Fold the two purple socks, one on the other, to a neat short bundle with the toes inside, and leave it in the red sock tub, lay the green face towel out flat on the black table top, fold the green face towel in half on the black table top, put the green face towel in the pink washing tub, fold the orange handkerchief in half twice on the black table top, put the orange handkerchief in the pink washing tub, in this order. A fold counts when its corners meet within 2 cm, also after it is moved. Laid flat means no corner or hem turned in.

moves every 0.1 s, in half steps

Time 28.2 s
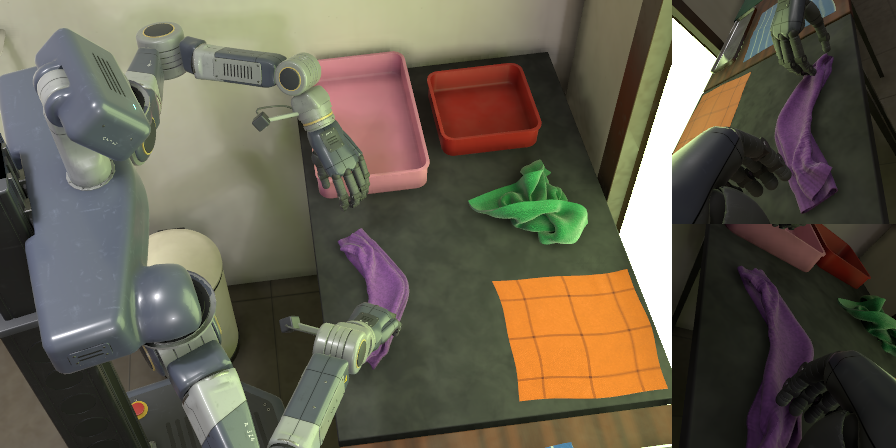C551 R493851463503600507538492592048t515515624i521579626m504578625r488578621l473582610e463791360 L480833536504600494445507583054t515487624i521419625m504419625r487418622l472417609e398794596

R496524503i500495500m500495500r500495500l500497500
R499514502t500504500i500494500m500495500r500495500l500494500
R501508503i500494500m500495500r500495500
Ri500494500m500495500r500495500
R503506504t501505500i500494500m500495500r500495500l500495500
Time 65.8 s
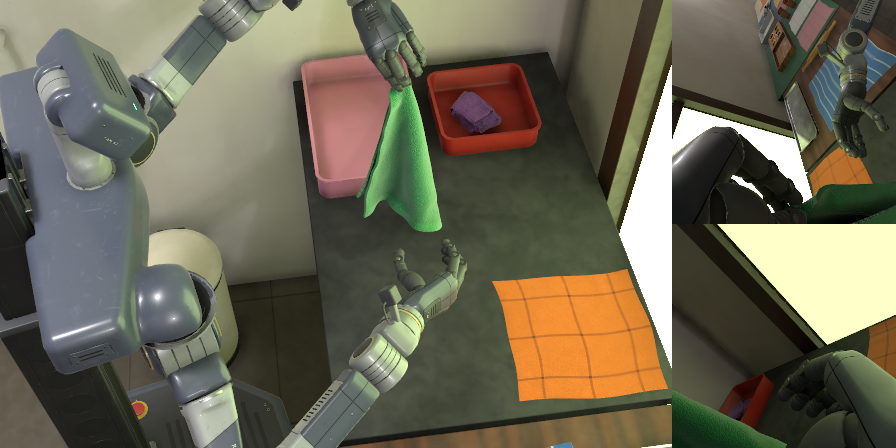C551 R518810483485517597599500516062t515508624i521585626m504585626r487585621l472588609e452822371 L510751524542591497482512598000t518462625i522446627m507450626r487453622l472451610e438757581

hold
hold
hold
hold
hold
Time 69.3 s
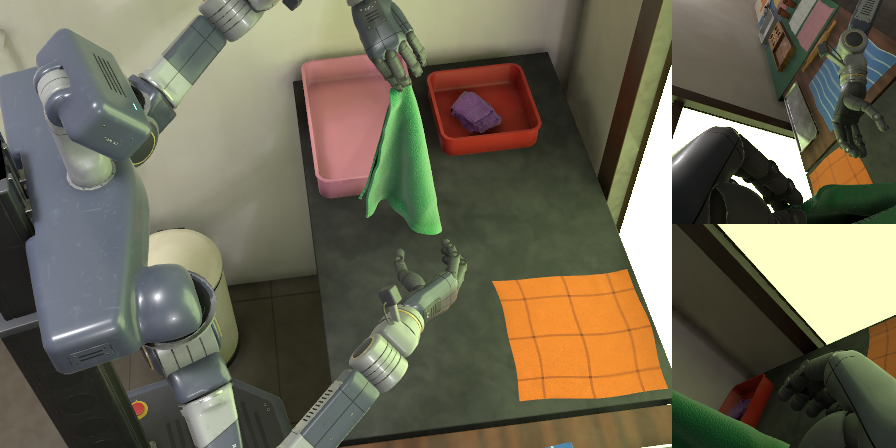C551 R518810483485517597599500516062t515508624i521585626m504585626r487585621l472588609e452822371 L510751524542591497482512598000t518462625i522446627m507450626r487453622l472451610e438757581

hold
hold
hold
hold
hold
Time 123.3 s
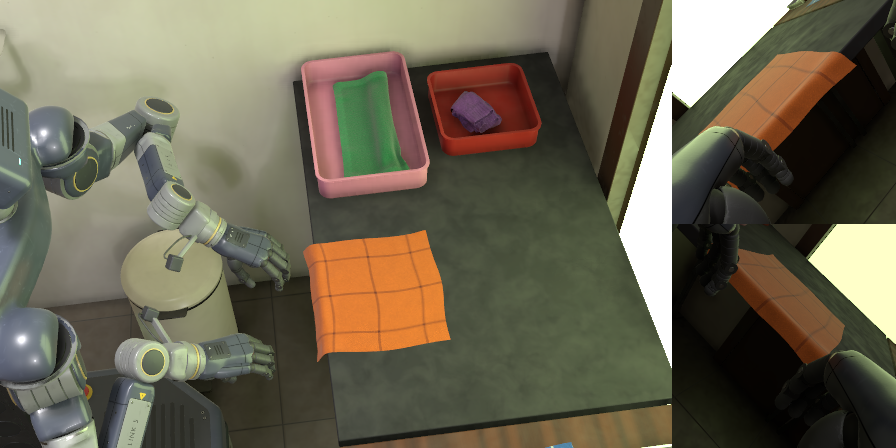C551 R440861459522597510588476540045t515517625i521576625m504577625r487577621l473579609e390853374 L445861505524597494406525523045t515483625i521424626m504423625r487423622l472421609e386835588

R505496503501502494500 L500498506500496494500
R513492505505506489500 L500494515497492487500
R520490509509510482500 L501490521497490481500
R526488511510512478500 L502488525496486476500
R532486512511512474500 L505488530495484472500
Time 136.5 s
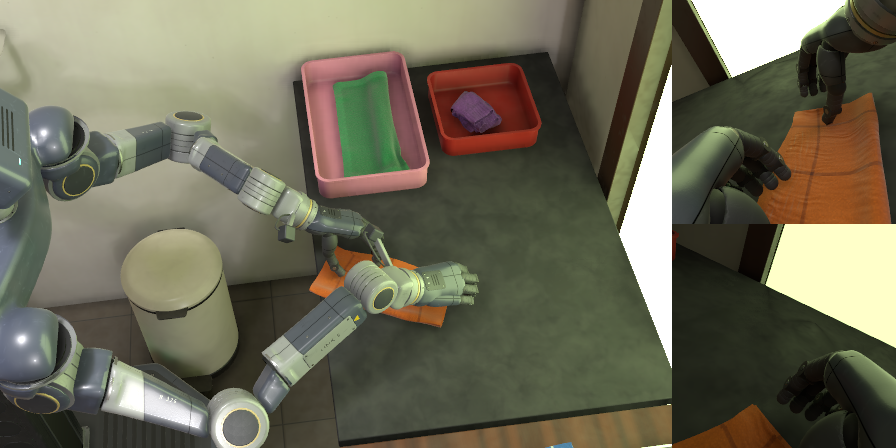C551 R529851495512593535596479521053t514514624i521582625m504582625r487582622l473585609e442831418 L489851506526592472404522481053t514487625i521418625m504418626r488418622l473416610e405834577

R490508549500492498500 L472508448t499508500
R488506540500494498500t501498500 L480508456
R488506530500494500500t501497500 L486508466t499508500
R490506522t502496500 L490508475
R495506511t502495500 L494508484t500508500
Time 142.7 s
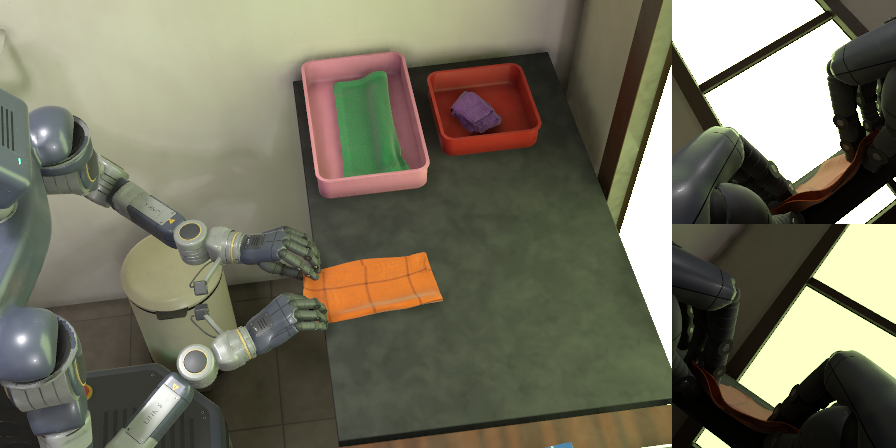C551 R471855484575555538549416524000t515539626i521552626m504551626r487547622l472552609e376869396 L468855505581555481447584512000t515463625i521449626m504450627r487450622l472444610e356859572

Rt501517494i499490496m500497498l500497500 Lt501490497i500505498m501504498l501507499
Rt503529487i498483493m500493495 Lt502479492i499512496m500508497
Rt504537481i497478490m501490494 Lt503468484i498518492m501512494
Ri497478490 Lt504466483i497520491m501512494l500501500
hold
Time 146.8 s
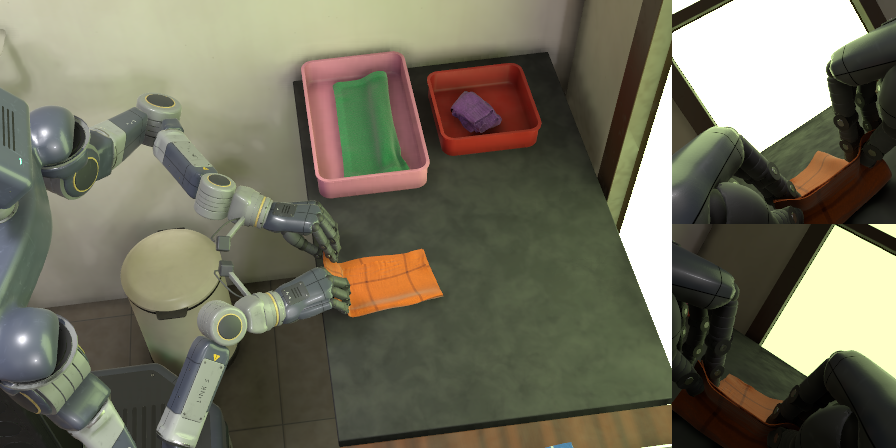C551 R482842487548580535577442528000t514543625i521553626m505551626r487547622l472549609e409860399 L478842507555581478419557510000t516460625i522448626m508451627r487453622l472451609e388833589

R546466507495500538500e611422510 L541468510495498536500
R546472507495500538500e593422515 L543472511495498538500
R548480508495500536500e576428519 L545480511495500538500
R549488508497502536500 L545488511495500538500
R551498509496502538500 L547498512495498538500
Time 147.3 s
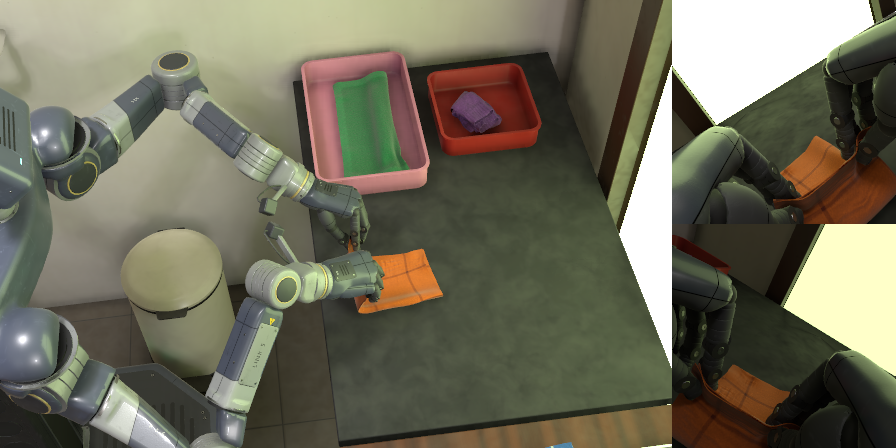C551 R494837489517594531592474530000t515544624i521554627m505552626r487547622l472549609e433841403 L489837510524594474404526507000t516459624i522448626m508451627r487453622l472451609e404807589

R551508509495500538500 L548506512495498536500
R551518509495500536500 L548518512495500536500
R553524509495500536500 L548526512495500536500
R551528509496500532500 L547528512496500534500
R548530506497502528500 L545530511497500530500
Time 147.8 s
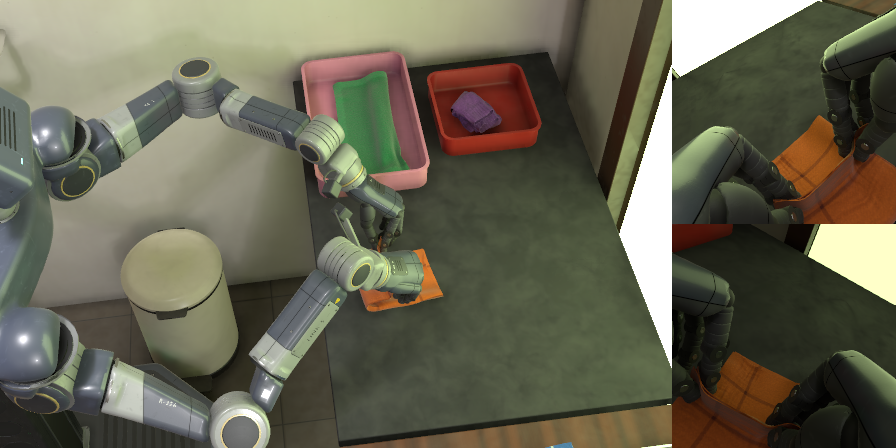C551 R507843492484595527595507531000t515544624i521554627m505552626r487547622l472549609e443828415 L502844513492595470400493507000t516459624i522448626m508451627r487453622l472451609e416803579

R546530505497502522500 L541528510498500522500
R542530504498500516500 L537528509499500518500
R534526504499500512500 L531524508499500514500
R528522503498502510500 L525520506499498510500
R516510500 L513510505
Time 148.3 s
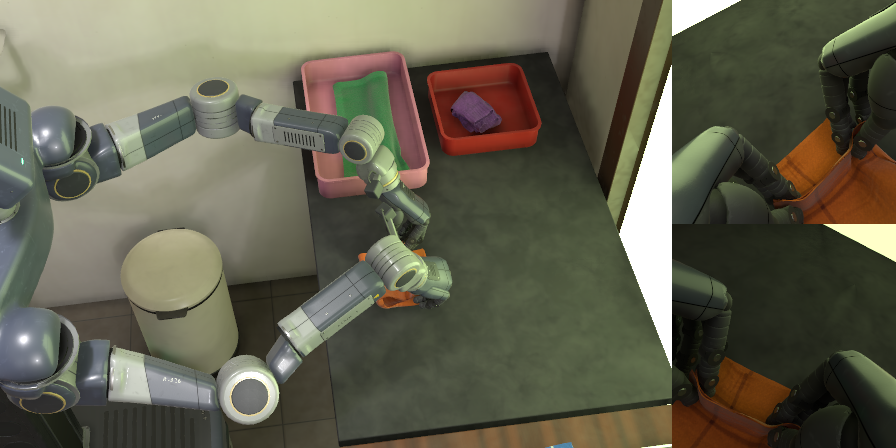C551 R516850494470592526593521530000t515544624i521554627m505552626r487547622l472549609e446820426 L511850515478592468402479507000t516459624i522448626m508451627r487453622l472451609e425805567

R505504497 L503502503
Rt504529486i498478491 L498498501500500500500
Rt504532483i497476489
R499498496
R497490495 L496490499
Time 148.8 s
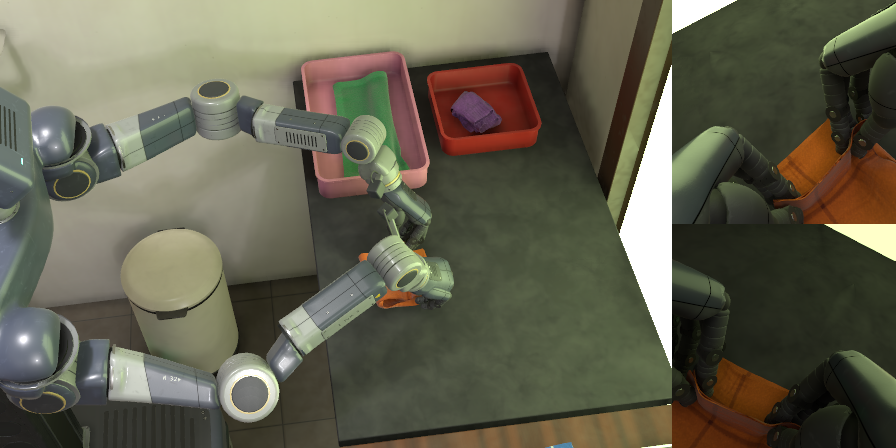C551 R516850494471592526593521530000t515544624i523554627m505552627r487547622l472549609e446819427 L511850515478592468403479507000t516459624i522447626m508451627r487453622l472451609e425805566

R493480496 L492478498e500484502
R491468496i496477490 L490466499
R491462496 L490462499
R502486499 L502486500
R518520501 L517522506
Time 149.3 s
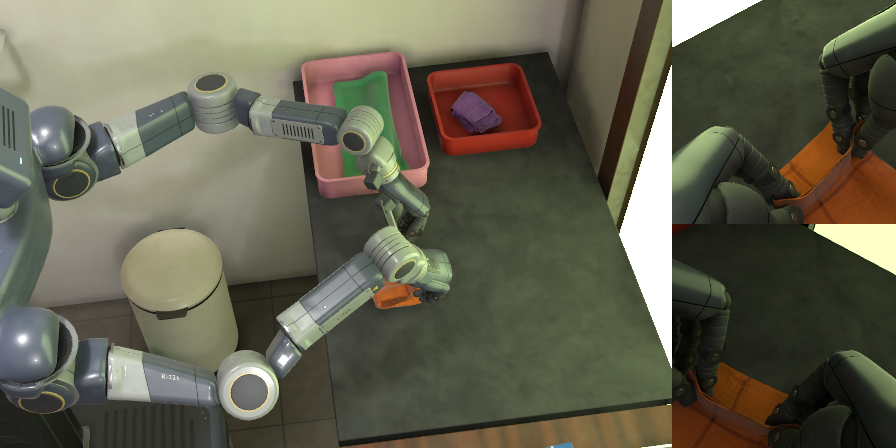C551 R516845494471592526593521530000t515544624i521554627m505552626r487547622l472549609e447817427 L510845514478592468402479507000t516459624i522447626m508451627r487453622l472451609e425801567

R522536502 L523536508
R516530500 L517530504
R507516498 L508514502
R500504498500500500500 L500504502
R499500498
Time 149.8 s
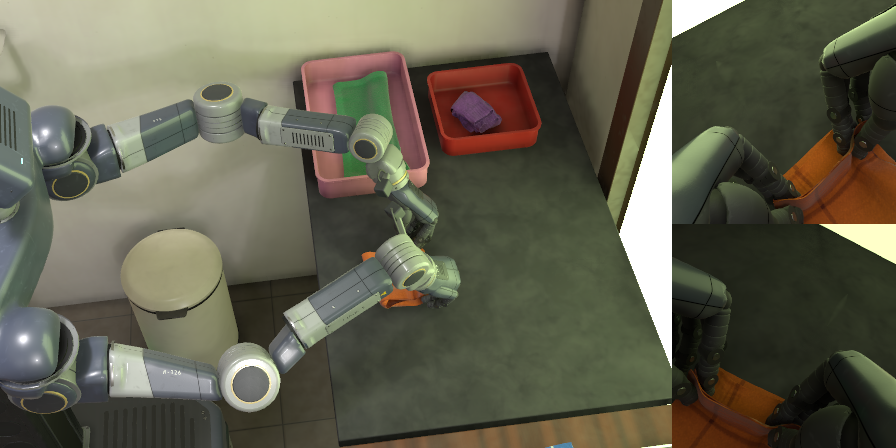C551 R519850495471592526593521530000t515544624i521554627m505552626r487547622l472549609e447816430 L514850515478592468403479507000t516459624i522447626m508451627r487453622l472451609e427804563

hold
hold
R501498496t503522489i499485494m500496496r500506501l498506501 L500500502t502478489i499511496m497505495r499494501l498494502
R503496497t501495498i500507500m499514500r499523503l497518502 L501496502t499503499i500493500m496489499r499484502l497482503
R502496499t501476501i499522500m499525500r500532500l499531500 L502496500t498526501i499476500m497469501r499469500l499469501
R502496499t500469501i498525499m500522500r500525500 L502494500t498532501i499472499m498470500r500474500l501474499
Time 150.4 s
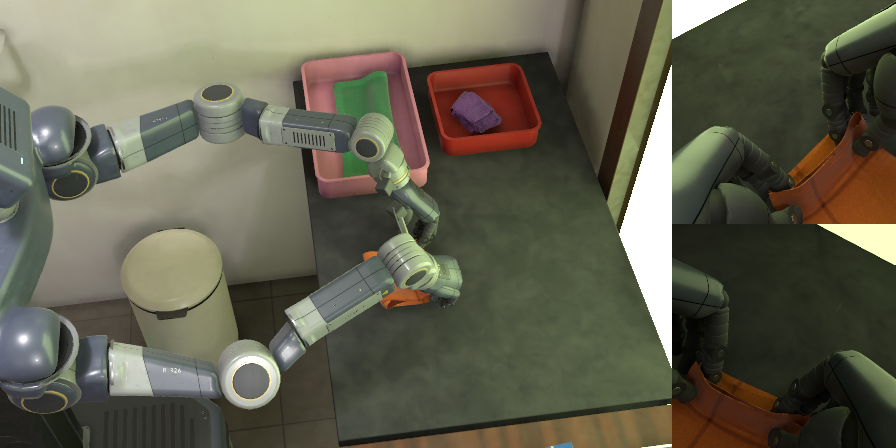C551 R520850495471592525593521530007t515540623i522560627m504564626r486566624l469566611e447815431 L514850516478592468403479507008t516463624i522441627m505440626r486438623l469434612e427804563

R504486501t500470501i499520499m500513499r502512498l502516499 L506484500i499476499m499480499r501485499l502485498
R508472502t499485499i500511498m500509499r501507498l502508499 L508472500t500512499i500490498m500492497r501491499l502492498
R509460504499500498500 L501462502501500494500t500503499i500498499m500497499
R509456506495502495500t500499500i500502500 L491454510501500488500
R499466512491502494500 L471464517503500480500e466488560
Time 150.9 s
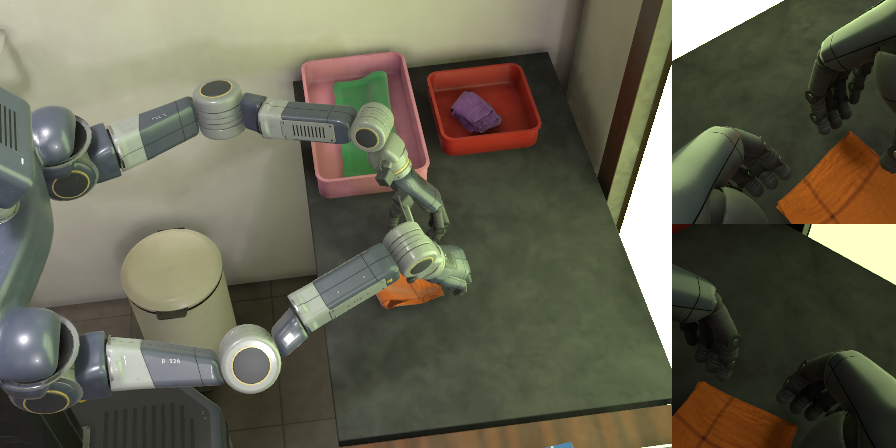C551 R523843495472593525593521530054t515512624i521582625m504581625r488581621l472584610e448808435 L516844516480593469402481507055t515489624i521418625m504418625r487418622l472416609e426801564

R486486515490502491500e500494500 L447484522504500474500
R477498517490504489500 L430496526503500470500
R475500518489504487500 L421496525504500468500
R473500518487504486500 L416498524504500466500
R473498518487504486500 L416498522504500466500
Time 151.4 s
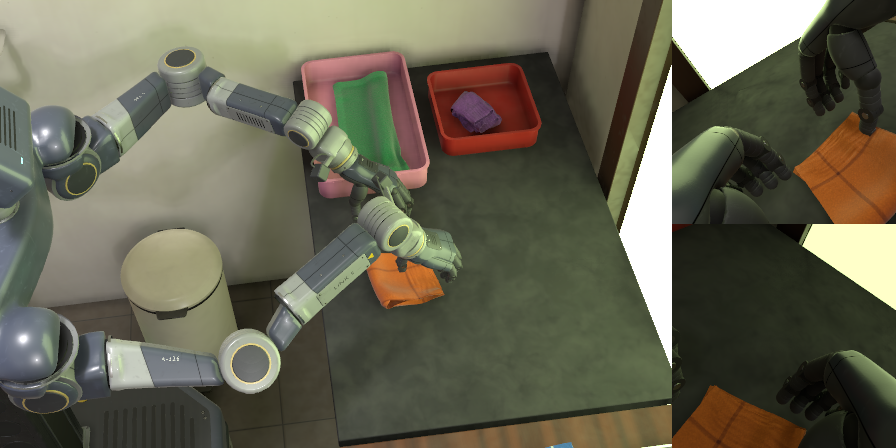C551 R519841500483597515596513524055t515512624i521582626m504582625r488582621l472584610e448810433 L499840524509596473401511506056t515489624i521418625m504418625r487418622l472416609e405802588

R475498518488502489500 L416498522504500466500
R474500520488502489500 L416498524504502466500
R475500518486504488500 L420498523504502466500e394552535
R477500517488504489500 L427498521504500468500e400556520
R482498514492502490500 L438500517504500474500
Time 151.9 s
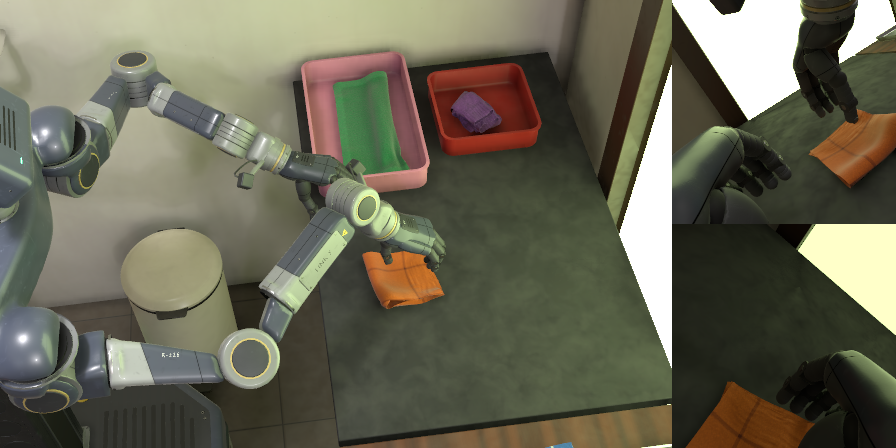C551 R513841505494600504598505520055t515512624i521582626m504582625r488582621l472584610e447812435 L479840532540589477410542506056t515489624i521418625m504418625r487418622l472416609e377815599

R485500509494502492500 L451500512505500481500
R489500503495502497500 L469498507503500486500
R494500500 L485500502
L496500499
hold
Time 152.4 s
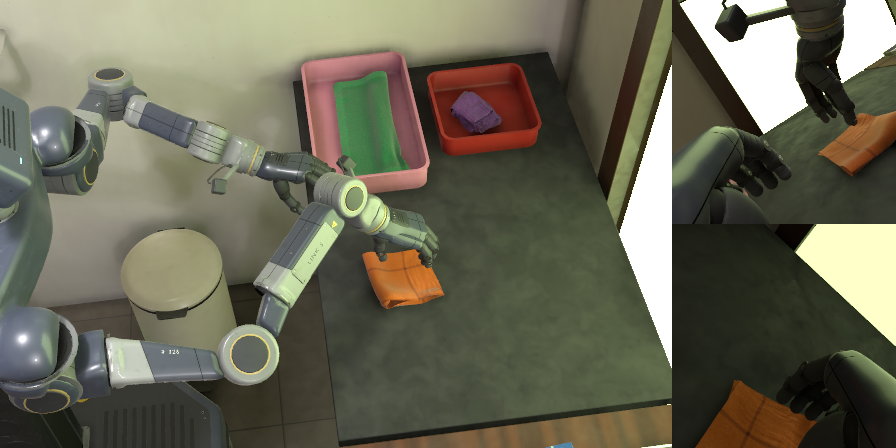C551 R511841507498600500598502519055t515512624i521582626m504582625r488582621l472584610e447812436 L472839534549584479415552507056t515489624i521418625m504418625r487418622l472416609e366823599

hold
R499496498500500498500
R498498500
R496516501
R495534505
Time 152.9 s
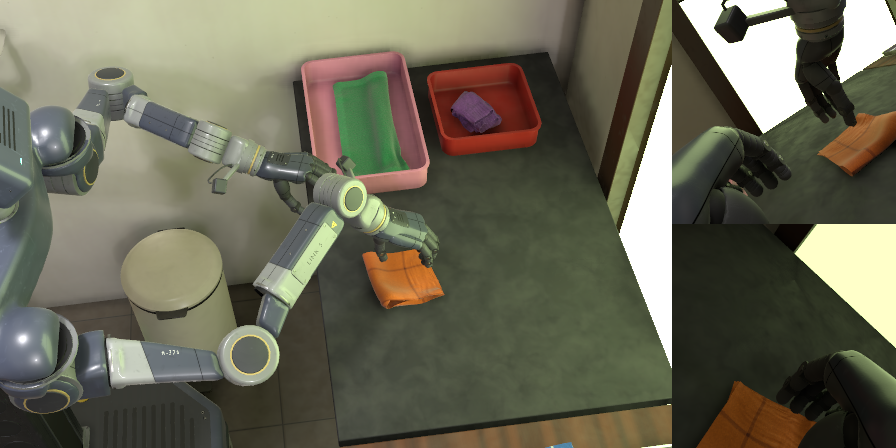C551 R511842507499600500598501519055t515512624i521582626m504582625r488582621l472584610e447813436 L472839534549585479414551507056t515489624i521418625m504418625r487418622l472416609e366823599

R494542507500498500500
R492544508
R494536507
R495526505
R494514500500496500500
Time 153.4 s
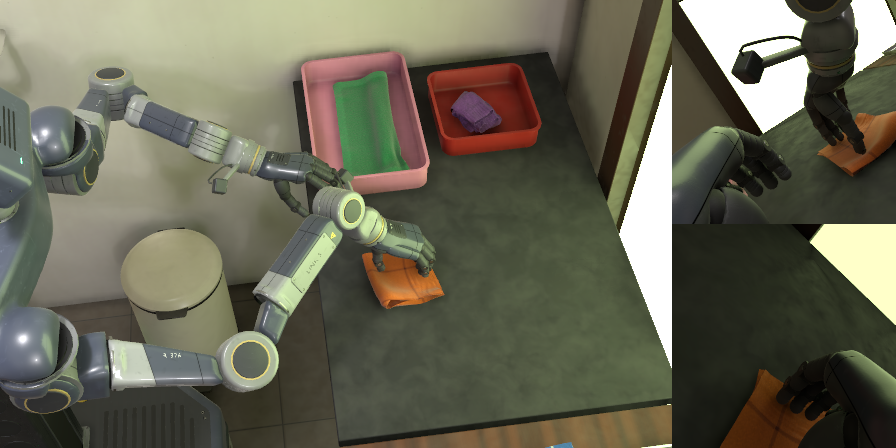C551 R510853509498600500598502520055t515512624i521582626m504582625r488582621l472584610e446818437 L472839534549585479414551507056t515489624i521418625m504418625r487418622l472416609e366823599

R490504498500492500500e501500488
R485504494500486502500
R482504491500480502500
R475504492500472502500
R470504488500466502500
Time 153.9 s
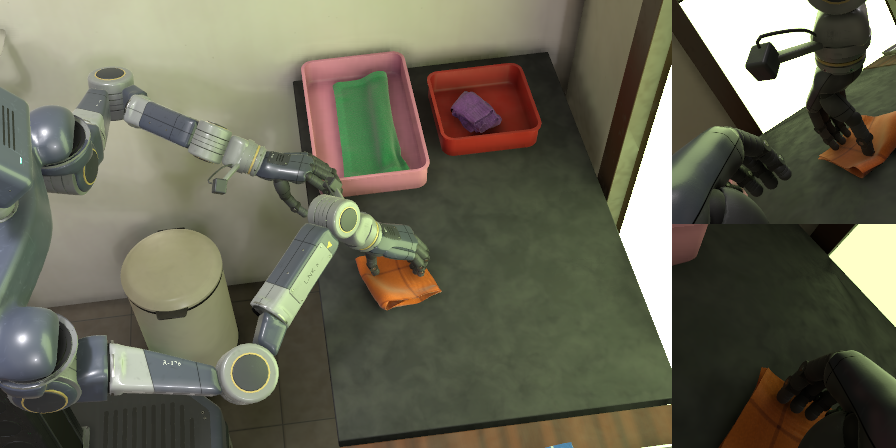C551 R506853508499600499594501535056t515512624i521583626m504582625r488582621l472584610e446820431 L472839534549585479414551507056t515489624i521418625m504418625r487418622l472416609e366823599

R468504488500464502500
R468504488500464502500i500498499
R466504489500462502500
R466502489500462502500
R466502487499462504500i500499500
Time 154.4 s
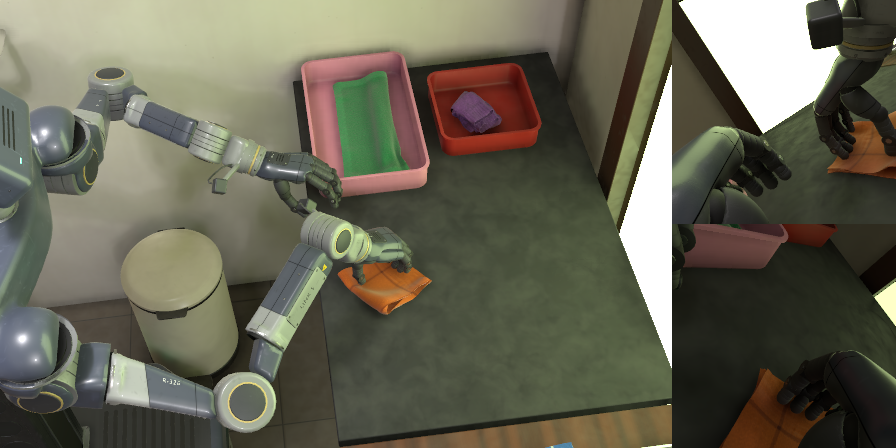C551 R498853506500600499577501564055t515512624i521581625m504582625r488582621l472584610e445825422 L472839534549585479414551507056t515489624i521418625m504418625r487418622l472416609e366823599

R468502488499462504500e496508474
R468502488500460502500m501500501e496506476
R466502487500460502500e495508480
R466502487500462502500i500500501e496508484
R466504487500462502500
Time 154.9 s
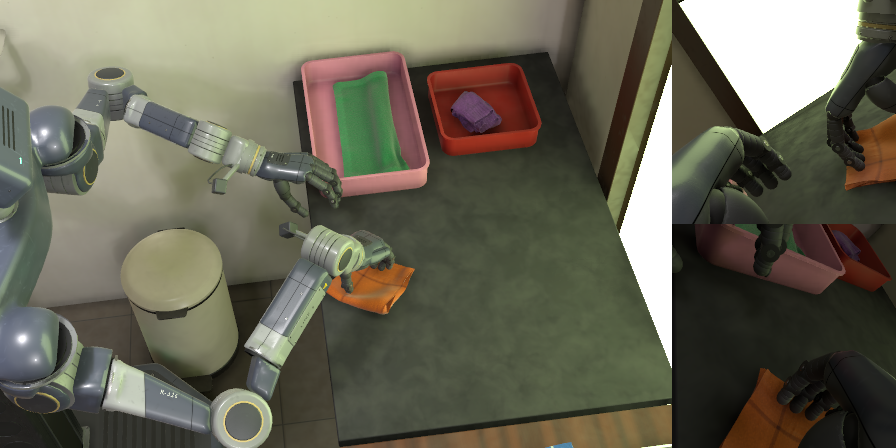C551 R490853503500600499550501587055t515512624i521581625m504582625r488582621l472584610e443827416 L472839534549585479414551507056t515489624i521418625m504418625r487418622l472416609e366823599

R468504490500462502500
R466504489500462502500
R466504487500462502500
R466504487498462501500
R468502488498462501500
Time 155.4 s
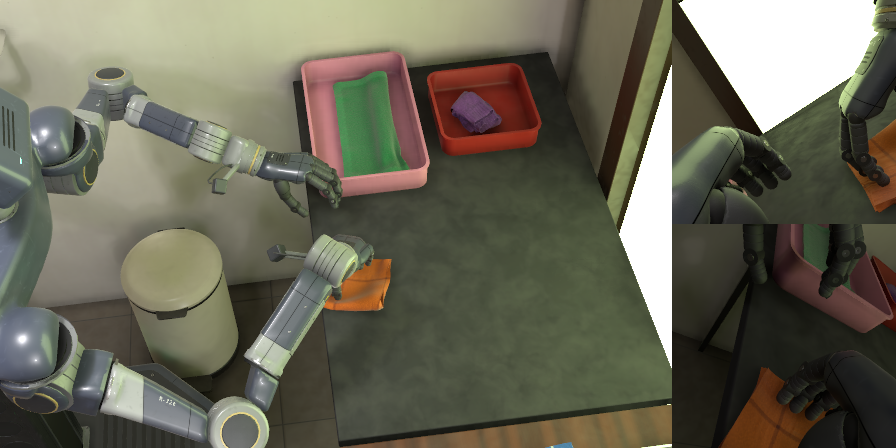C551 R483853501500600499521501598055t515512624i521582626m504582626r488582621l472584610e442829414 L472839534549585479414551507056t515489624i521418625m504418625r487418622l472416609e366823599

R468504488498462501500
R472504489500468502500
R478504490500474502500m499500500
R484504492498480501500
R487502495498486501500e504490501
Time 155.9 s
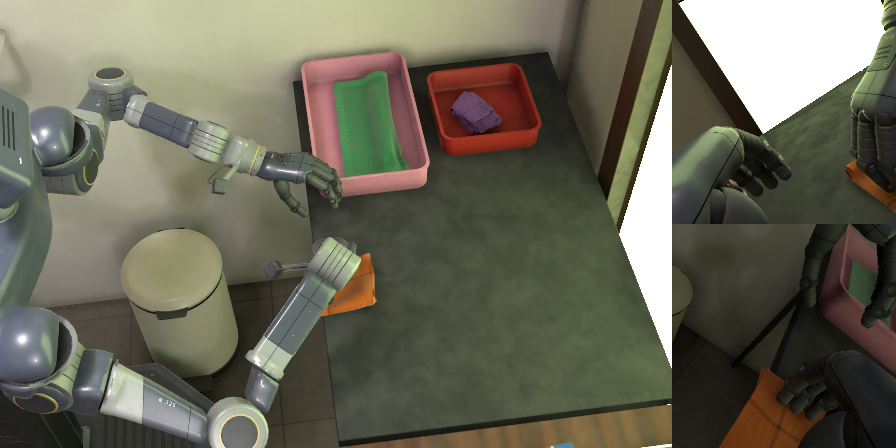C551 R476853499501600499493501600055t515512624i521582626m504582625r488582621l472584610e442830414 L472839534549585479414551507056t515489624i521418625m504418625r487418622l472416609e366823599

R491488496i501500499
R495472495
R495462495504506499500m501500500
R492464490509514498500i500501500
R490478483515522500500
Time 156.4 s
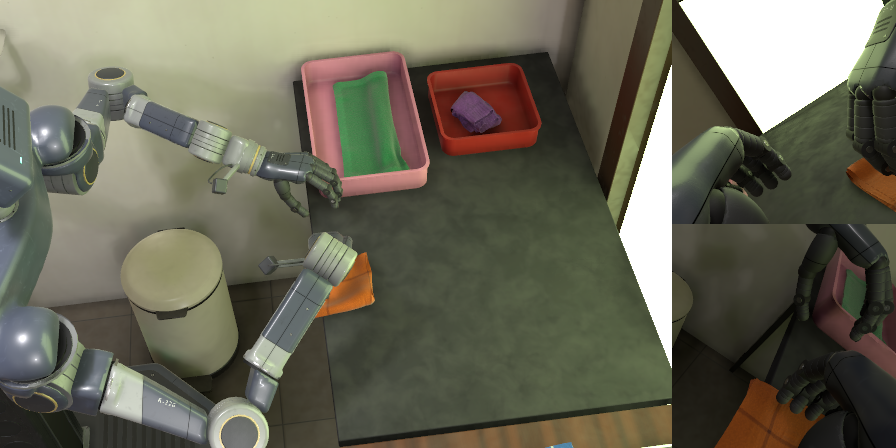C551 R474847498501600502493498600055t515512624i522582625m504582626r488582621l472584610e442828412 L472839534549585479414551507056t515489624i521418625m504418625r487418622l472416609e366823599

R488490481518526501500
R486496480521530499500
R485496480523532500500
R485498480523530500500
R485500480521530499500e454548468
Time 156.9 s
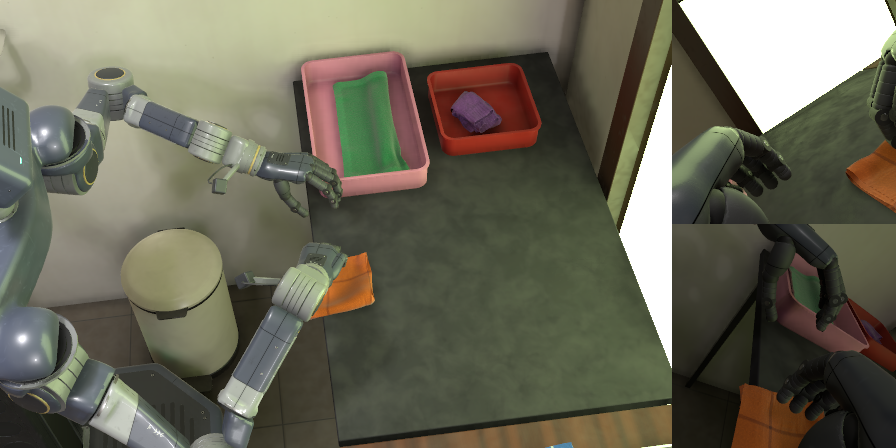C551 R471845494504598521520479596055t515512624i521582625m504582626r488582621l472584610e432841401 L472839534549585479414551507056t515489624i521418625m504418625r487418622l472416609e366823599

R485500480521532499500
R485498480521532499500
R484498482521530499500
R484500482521530499500
R484500482520530501500
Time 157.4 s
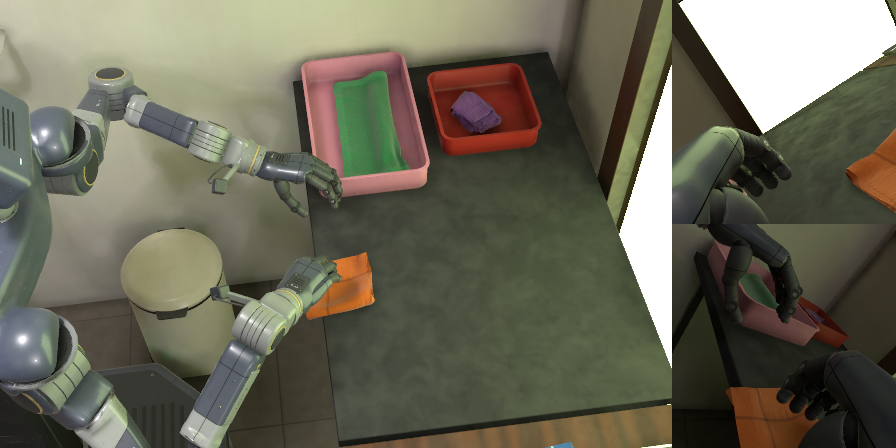C551 R468845489514592537546461579055t515512624i521582625m504582626r488582621l472584610e416855397 L472839534549585479414551507056t515489624i521418625m504418625r487418622l472416609e366823599

R484500482520530501500 L497500497
R484500482521530499500 L485506486501502496500
R484500482521530497500 L470514474501502490500
R484502483520532495500 L455522460500502485500
R483508485518530492500 L447524449500502484500
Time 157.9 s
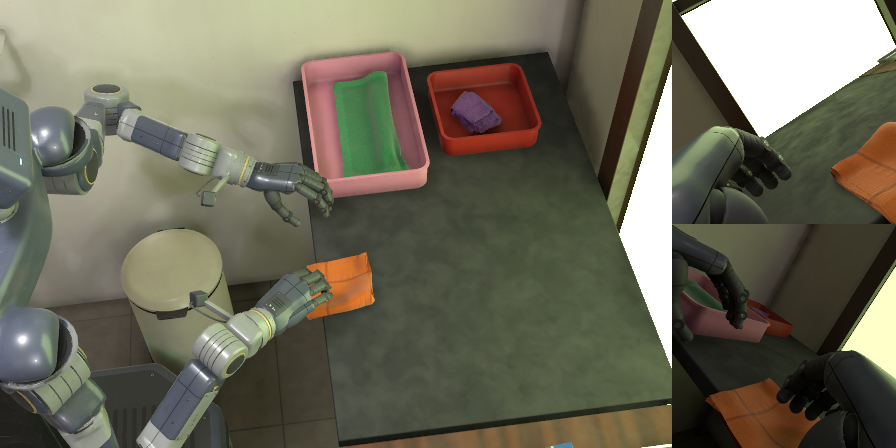C551 R465844485526584549564448556055t515512624i521582625m504582626r488582621l472584610e393869405 L468842530553582478417555508056t515489624i521418625m504418625r487418622l472416609e361834594

R486514490513526489500 L449524450502502482500
R490518498508522485500 L456524454502502484500
R493520502507520481500 L464526456502502484500
R492528506504520474500 L478534455503502480500e443554430
R492536508501520473500 L493540453502502476500e455548427
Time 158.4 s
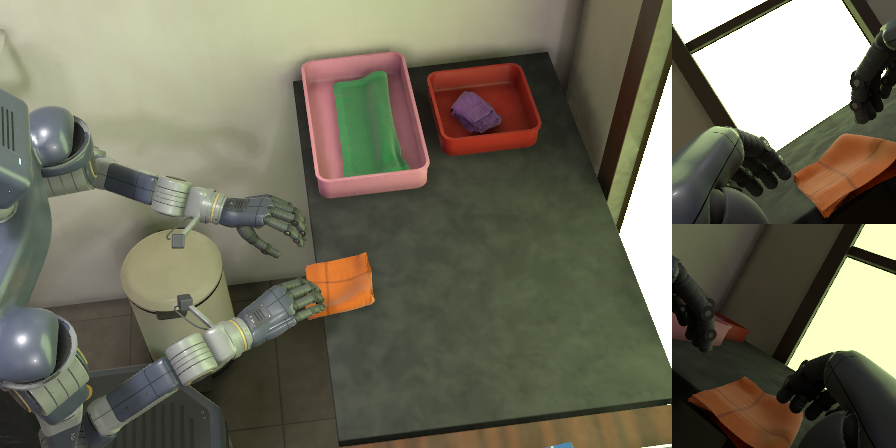C551 R463849485551571548565431533055t515512624i521582625m504582626r488582621l472584609e358872432 L457849516567571479429570510056t515489624i521418625m504418625r487418622l472416609e344854576

R492536508498516477500 L506538458503502478500e471540435
R496530507499514479500 L515534467502502482500e491528454
R503526505499512481500 L521528474504502484500e505518472
R514522503500510484500 L527520484503502488500e514516477
R526514504500506485500 L531512493502500490500e518518478
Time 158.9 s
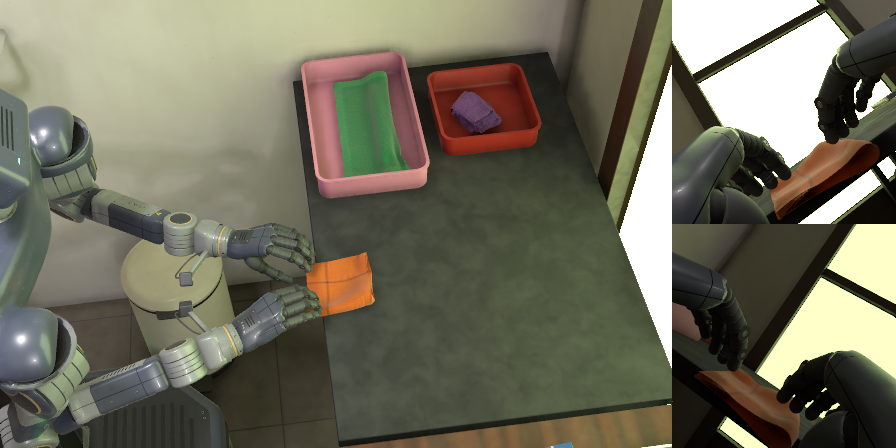C551 R464857486569560540554420527055t515512624i521582625m504582626r488582621l472584609e345867434 L462857508578559479442580513056t515489624i521418625m504418625r487418622l472416609e342862563

R534508504501502490500 L534508503500500492500e521516481
R536504505502500492500 L534504504500500492500e521514483
R532502502501500494500 L530502503501500494500e518514480
R522502502501500496500 L520500501501500496500e513512481
R510500501 L508498500e507506489
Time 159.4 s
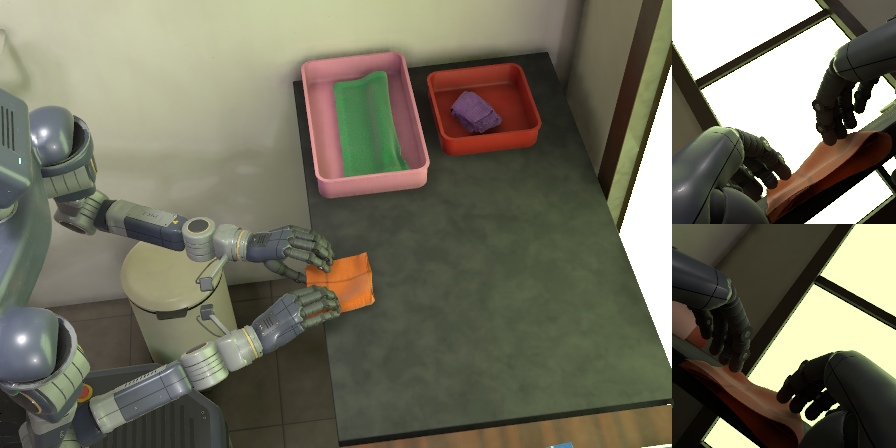C551 R473858487574555539549417526055t515512624i521582625m504582626r488582621l472584609e355871429 L470859509581555479447584513056t515489624i521418625m504418625r487418622l472416609e347866558

R502498500500500498500 Le501502496
hold
hold
R496498499t500505500i500495501m500495500r500495500l500496500 L498496500t500493500i500505500m500505500r500505500l500505500
R496496501 L496496499e505496512
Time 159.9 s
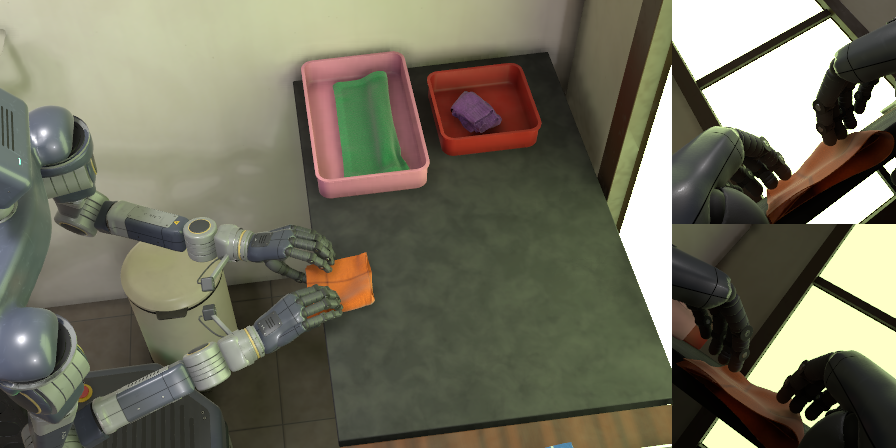C551 R474858487574554539548416525054t515512624i521581625m504581626r488581621l472583610e355871429 L471858509581555479447584513054t515488624i521419625m504419625r487418622l472417609e347866558

R496494501t500505500i500495500m500495500r500495500l500496500 L497496497i500505500m500505500r500505500l500505500e506494516
R496494499t500504500i500494500m500495500r500495500l500496500 L496496499t500496500i500505500m500505500r500506500l500505500e506494516
R496496499t500504500i500494500m500495500r500495500l500496500 L495494497t500497500i500505500m500505500r500506500l500505500e505494514
R494496500t500504500i500495500m500495500l500496500 Lt500497500i500504500m500505500r500506500l500505500e505494514
R494494500t500504500i500494500m500495500r500496500l500496500 L497494497t500497500i500504500m500505500r500506500l500505500
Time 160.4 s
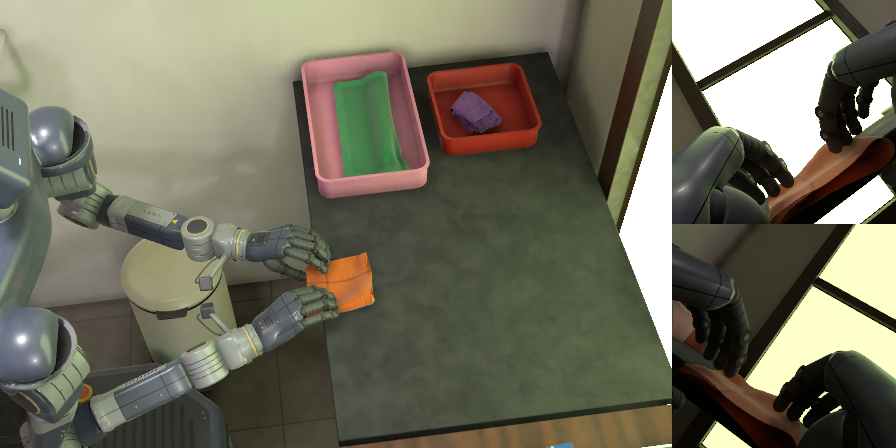C551 R473857488574554539548416525038t515519624i521572626m504572626r488573621l472576610e354871430 L470857508581555479447584513038t515480624i521428625m504427625r487428622l472425609e348864562

R496494501t500504500i500494500m500495500r500496500l500496500 L496494499t500497500i500504500m500505500r500506500l500505500e506492516
Rt500504500i500494500m500495500r500496500l500496500 L497494497t500497500i500504500m500505500r500506500l500505500e508492517
R496496499t500504500i500494500m500495500r500496500l500495500 L497496497t500496500i500504500m500505500r500506500l500505500e508492517
R496496499t500504500i500494500m500495500r500496500l500495500 L495496497t500496500i500504500m500505500r500506500l500505500e508492517
R496494499t500505500i500494500m500494500r500496500l500495500 L494494499t500496500i500504500m500505500r500506500l500505500e507492514
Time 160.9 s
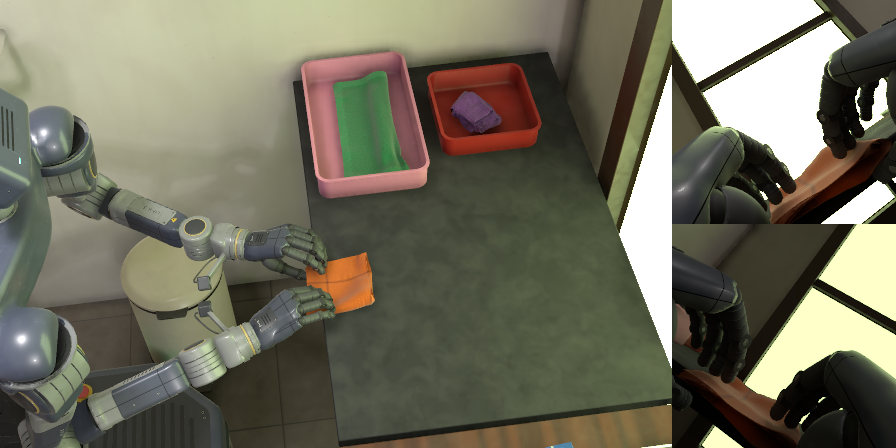C551 R472856488574554539548416526024t516525624i521563626m504565626r488567621l472569610e354871431 L469856508581555479447584513026t515475624i521433625m504435625r487437622l472433609e350862566

R496494501t499505500i500494500m500494500r500496500l501494500 Lt500496500i500504500m500505500r500506500l500506500e506494510
R494496500t499505500i500494500m500494500r500496500l501494500 L497496497t500496500i500504500m500505500r500506500l500506500
R494496500t500505500i500493500m500494500r500496500l500494500 L497494497t500496500i500504500m500505500r500506499l501506500
R496494499t500505500i500493500m500494500r500496500l500494500 L495494497t500496500i500504500m500505500r500506499l501506500
R496494499t500505500i500493499m500494500r500496500l500494500 Lt500496500i500504500m500505500r500506500l500506500
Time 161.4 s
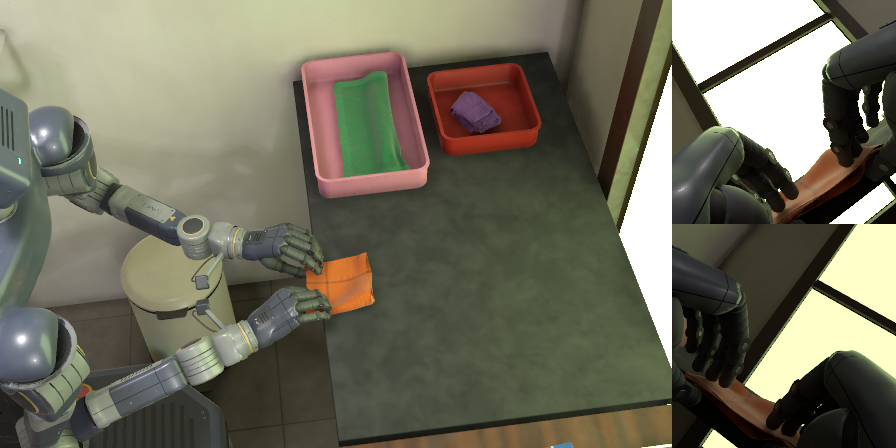C551 R471855488574554539548416525008t515532625i522554626m504556626r488561621l472561610e353870432 L468855508581555479447584513014t515470624i521440625m504442625r487446621l473442609e351861568

R496496499t500505500i500493498m500494499r500496500l500494500 L497496497t500496500i500505500m500505500r500505500l500505500
R496496499t500505500m500494499r500496500l500494500 L497494497t500495500i500505500m500505500r500505500l500505500
R496496501t500506500m500494500r500496500l500494500 L497494497t500495500i500505500m500506500l500506500
Rt500507499i499497499r500496500l500494499 Lt500495500i500505500m500506500
Rt500505499i499499500m500498499r500493500 Lt500495500i500505500m500505499
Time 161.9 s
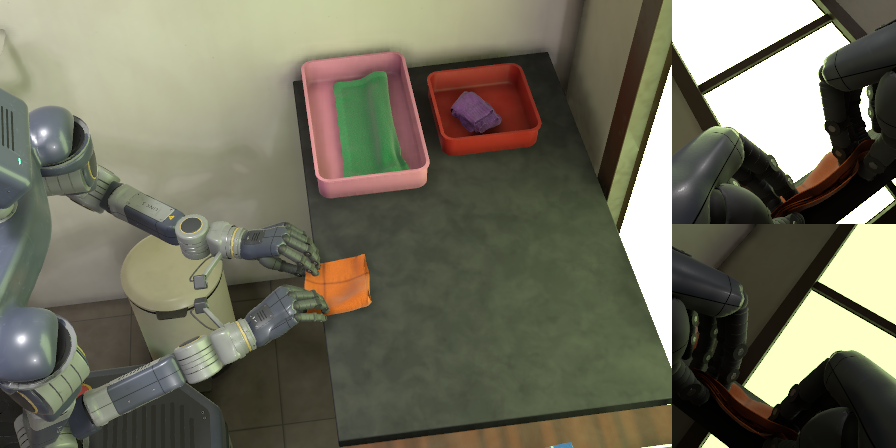C551 R470854489574554539548416525000t515535626i522550626m504550627r488555621l472551610e352870433 L468854507581555479447584513002t515464625i521446626m504449626r487453622l472451610e351861569

Rt501518494i498491497m500494496r500492500 Lt500494500i500506499
Rt503529488i498484494m500491495 Lt500492499i500507498
Rt505537482i498480490m501488493 Lt500491497i499506498m501505498
Lt502478492i498512495m501509496
Lt503468485i497519492m501512494
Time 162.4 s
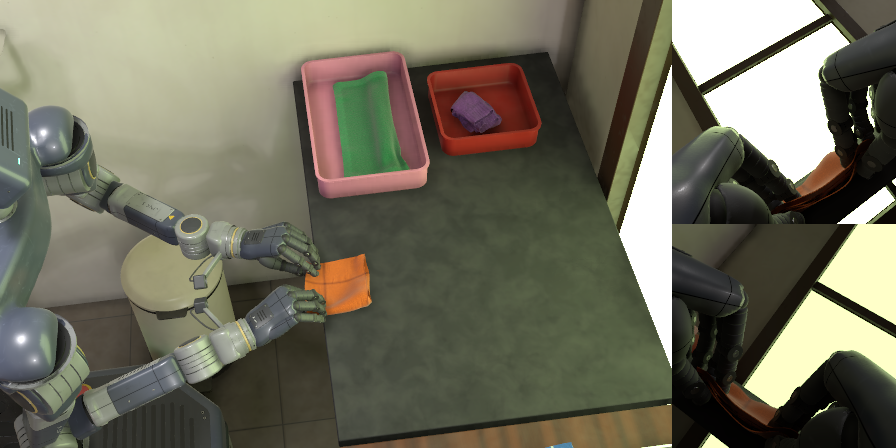C551 R470854489574554539548416525000t514537625i520551626m506551627r488547621l472549609e352870432 L468854507581555479447584513000t515463625i521448626m504449627r487453621l472452609e351861569

Rt505535483i499480491 Lt504464483i498521491m501513493
hold
hold
Lt503464482
hold
hold
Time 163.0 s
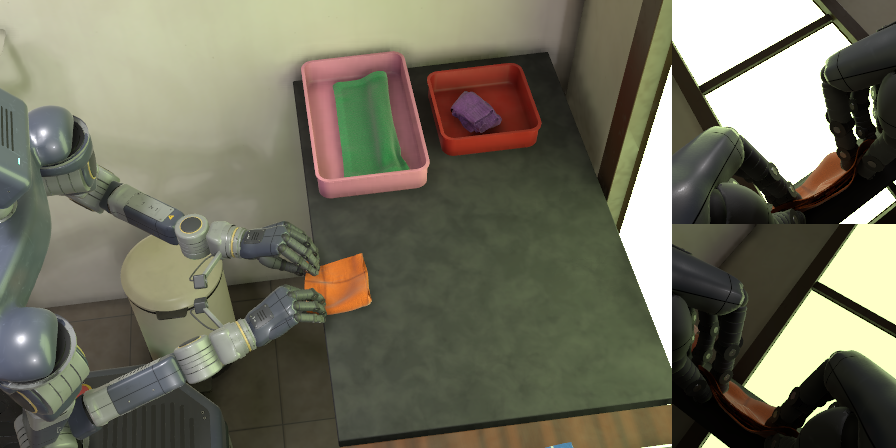C551 R470854489574554539548416525000t515538625i522550626m507552627r488547621l472549609e352870432 L468854508581554479447584513000t516463625i521448626m508450627r487453621l472452609e351861569

Re505504489
Re509506480
hold
Re509504482
hold
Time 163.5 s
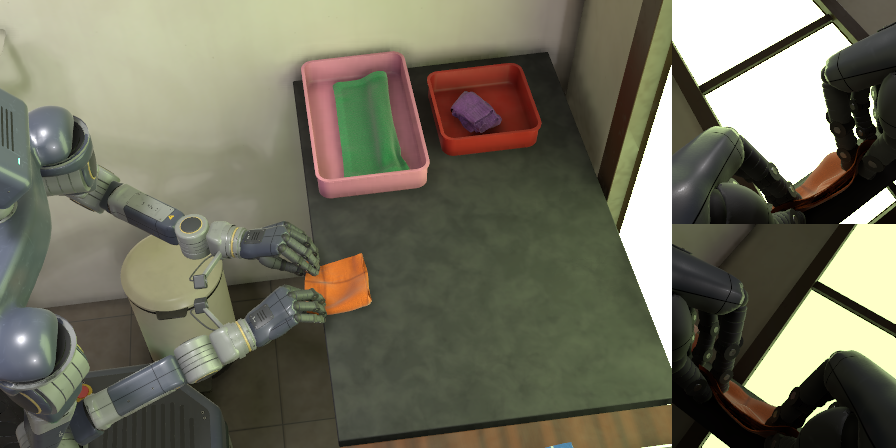C551 R470854489574554539548416525000t515538625i522550626m507552627r488547621l472549609e354871429 L468854508581554479447584513000t516463625i521448626m508450627r487453621l472452609e351861569

R502496499500500502500e514504485 L500498498
R506488500499500506500 L506490500501500504500
R515474500500500508500 L515478500499498510500
R523460500499500514500e575514472 L521464499499500514500
R527456499498498518500e626512427 L526452502498500518500t503466484i498519492m497511494
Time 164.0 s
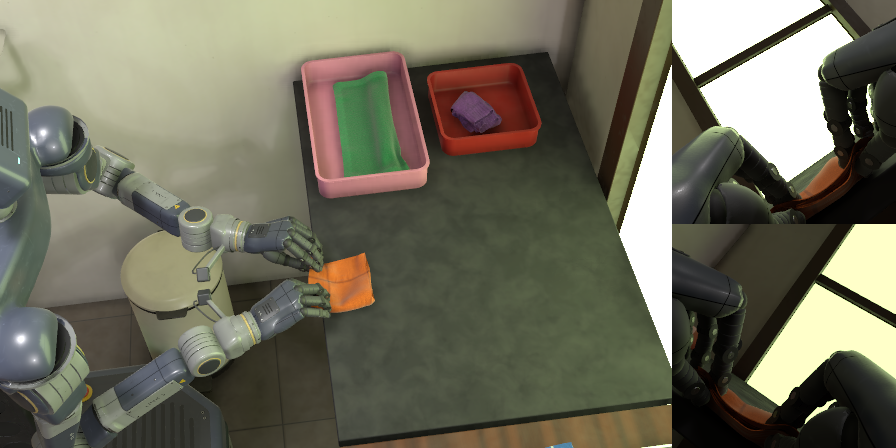C551 R473849489570560539554420527000t515538625i522550626m507552627r488547621l472549609e364873425 L471850508578560479442580512000t516463625i521449626m508450627r487453621l472452609e362855577

R528452497497500522500t503527489i498485494m498490495e657496410 L529446501497500520500t502468485i498518492
R525442500498502524500t503527488e666476433 L525442500497500522500t501476491i499513495m496509496
R519434505499502527500e663456461 L519438505498500526500t500480493i499511496m496508496
R515434508498500531500e657440482 L512434509497498530500
R508434510496500532500t504522492i501488495m501492496e644428501 L505434514496498532500t500479493
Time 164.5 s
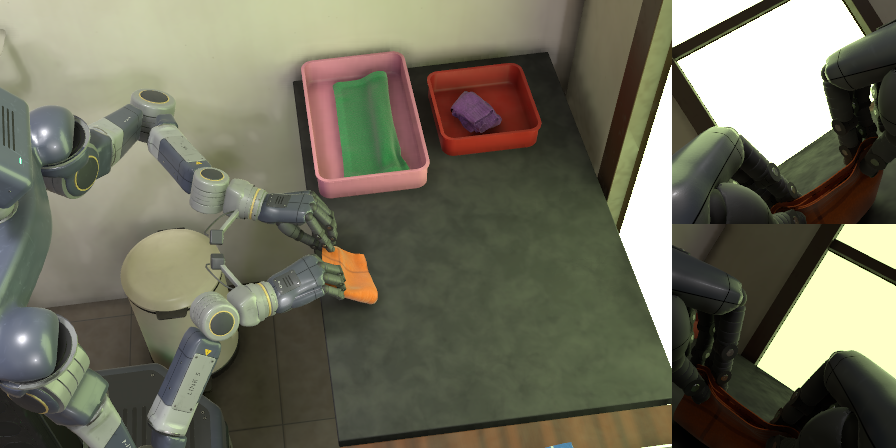C551 R479835490554576537571435528000t513537625i519551625m503551626r488547621l472549609e406865410 L477835509562575478425565510000t517464625i523449626m504453626r487453621l472452609e387828591

R501434511494500532500t504525490i501486494e628422516 L500436515496500534500
R497436512494500532500t503519494i501489496m501493497e611416528 L498436516496500534500
R495436511496500534500t503518494 L494436515496500534500
R498440510496500532500t503518493 L494442515496500532500
R498446510495500528500t502518493e561418528 L496448516495500528500t500478492i497512495
